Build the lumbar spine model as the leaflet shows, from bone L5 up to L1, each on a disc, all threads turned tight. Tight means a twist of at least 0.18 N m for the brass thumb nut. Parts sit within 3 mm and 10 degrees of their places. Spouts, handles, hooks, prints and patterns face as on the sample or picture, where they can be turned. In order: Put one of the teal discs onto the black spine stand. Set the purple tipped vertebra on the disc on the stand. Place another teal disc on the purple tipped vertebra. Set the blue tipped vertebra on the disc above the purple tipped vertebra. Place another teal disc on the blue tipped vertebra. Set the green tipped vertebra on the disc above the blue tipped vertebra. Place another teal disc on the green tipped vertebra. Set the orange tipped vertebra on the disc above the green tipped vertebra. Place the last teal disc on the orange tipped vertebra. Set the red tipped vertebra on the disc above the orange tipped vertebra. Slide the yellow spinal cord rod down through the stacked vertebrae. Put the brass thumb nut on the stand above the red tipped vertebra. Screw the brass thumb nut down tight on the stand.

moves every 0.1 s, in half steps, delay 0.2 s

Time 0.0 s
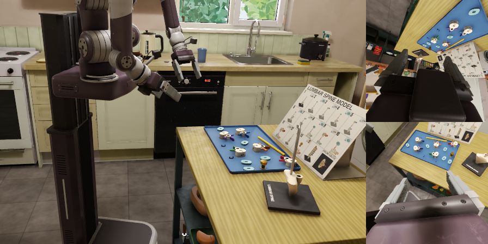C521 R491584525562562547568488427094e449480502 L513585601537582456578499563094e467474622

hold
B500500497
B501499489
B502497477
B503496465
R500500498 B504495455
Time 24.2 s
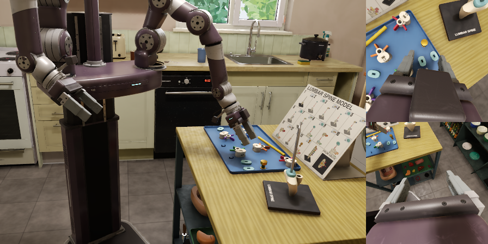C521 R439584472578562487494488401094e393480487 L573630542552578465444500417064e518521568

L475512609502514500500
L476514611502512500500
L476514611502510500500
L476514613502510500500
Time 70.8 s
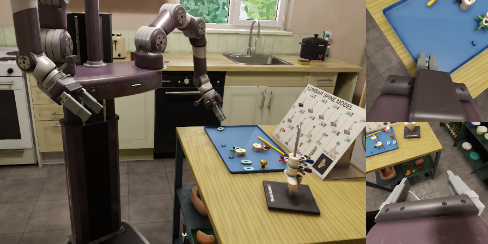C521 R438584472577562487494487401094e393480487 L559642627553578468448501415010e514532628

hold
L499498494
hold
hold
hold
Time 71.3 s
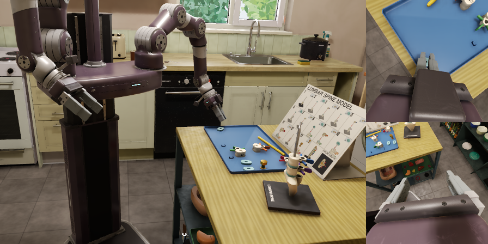C521 R438584472577562487494487401094e393480487 L559642626553578468448501415010e514531627

L498510498
L498522498
L500532498
L500536500
L498532498
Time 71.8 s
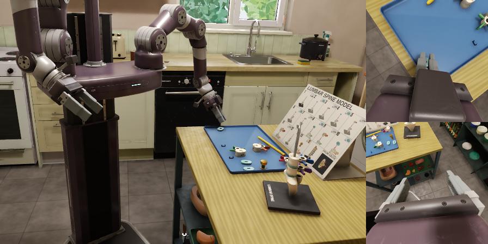C521 R438584472577562487494487401094e393480487 L559645626553578468447501415010e514535628

L498524498
hold
L500502498
hold
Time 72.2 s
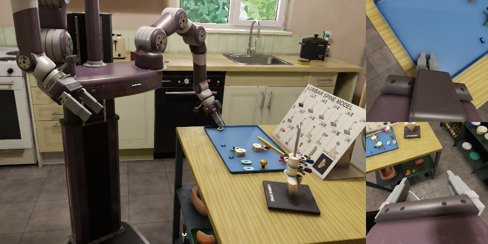C521 R438584472577562487494487401094e393480487 L559652626553578468447501415010e514541628

hold
hold
L498500498
L498502498
L500498498
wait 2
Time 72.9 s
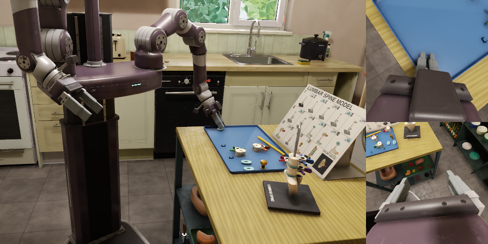C521 R438584472577562487494487401094e393480487 L559652626554578468447502415010e514541628

hold
L498498498
hold
hold
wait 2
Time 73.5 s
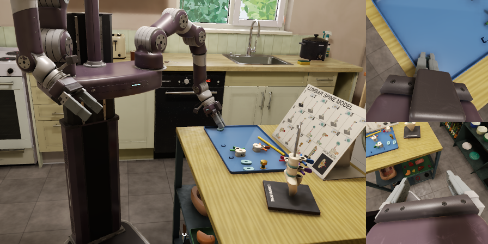C521 R438584472577562487494487401094e393480487 L559652626553578468447501415010e514541628

L501500492
L504500483
L504500475
L504500475
L503500481500502500500
hold
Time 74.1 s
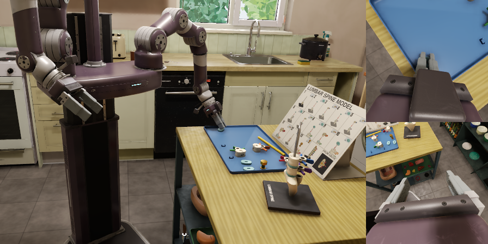C521 R438584472577562487494487401094e393480487 L560652623553578468448501415010e516540626

hold
hold
L500488500500500500505
L500480500500500502540
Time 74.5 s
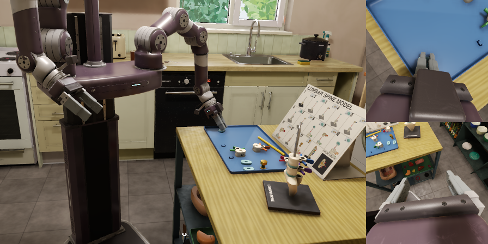C521 R438584472577562487494487401094e393480487 L560652621553578468447501415010e516540626

L500474500500500500540
L500474498500500500513
L500482498
hold
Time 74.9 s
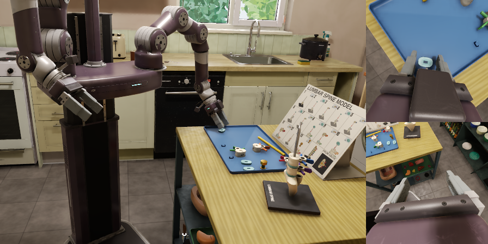C521 R438584472577562487494487401094e393480487 L560648622553579468447501415056e516536625

hold
hold
L498504500
L498512498500502500500
L498522498
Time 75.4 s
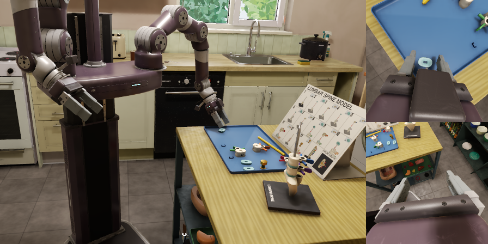C521 R438584472577562487494487401094e393480487 L560647622553579468447501415056e516536625

L498528498500502500500
L498526498
L500516500
L500506500
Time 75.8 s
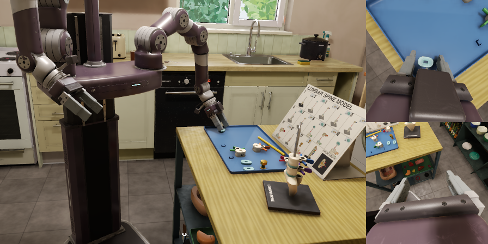C521 R438584472577562487494487401094e393480487 L560653621552579467446501416056e516541626

hold
hold
L498498498500500500460
L498498498500500500460
L500498498500500500460
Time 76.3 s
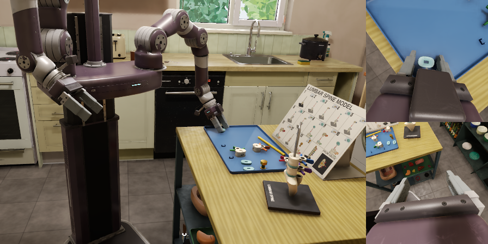C521 R438584472577562487494487401094e393480487 L560654622552579467446501416043e517542626

L500498498500500500490
L500498498500500500490
L498498498500500500490
hold
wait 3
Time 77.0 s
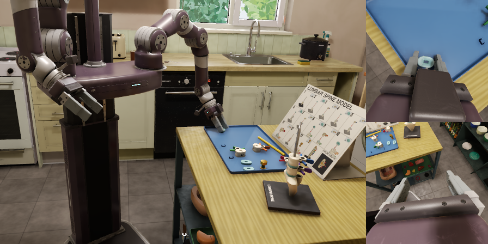C521 R438584472577562487494487401094e393480487 L560654622552579467446500416043e517542626

hold
L500486498
L501470496
L504448487
L512432474
L523424452
L535424432
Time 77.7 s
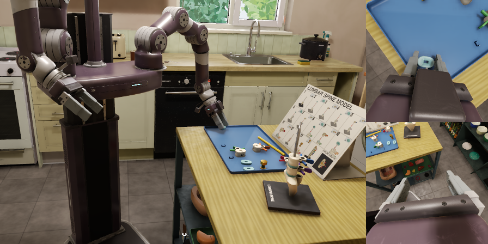C521 R438584472577562487494487401094e393480487 L561644619552579467446501416043e517533624

L539426422500500498500
L540428415500498498500
L538430416
L538430416498498500500
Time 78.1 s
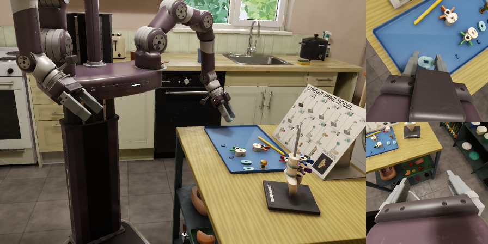C521 R439584472577562487494487401094e393480487 L568631606553579468447501415043e522518611

L536432414498498500500
L536432412498496500500
L535434410
L535436410498496498500
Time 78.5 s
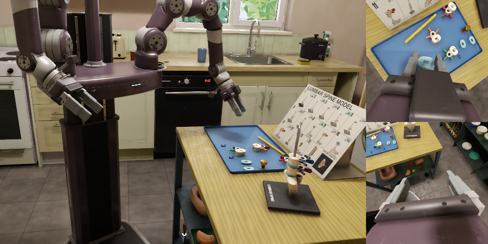C521 R439584472577562487494487401094e393480487 L577615586553579469449501414043e524505595

L533438410500494498500
L531440409500492500500
L531442407498492500500
L529444405498492500500
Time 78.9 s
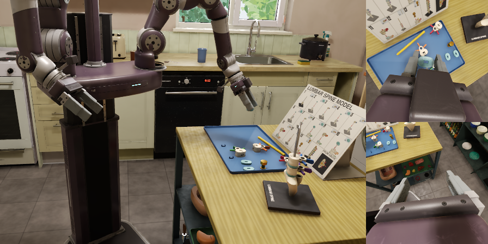C521 R439584472577562487494487401094e393480487 L583604570555578471453501412043e522496580

L526446403500490498500
L526450401500488498500
L524454400498488500500
L524456400498488500500
